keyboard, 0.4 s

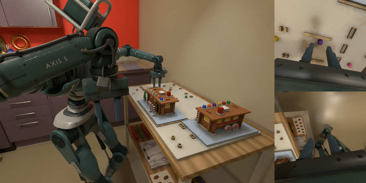R -83 223 339, 0 100 0, -91 0 -41, 40. L 156 384 1052, 0 100 0, -95 0 -33, 36. Base. Camera 446, 0 38 92, 100 0 0

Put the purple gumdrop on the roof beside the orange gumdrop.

L> f7
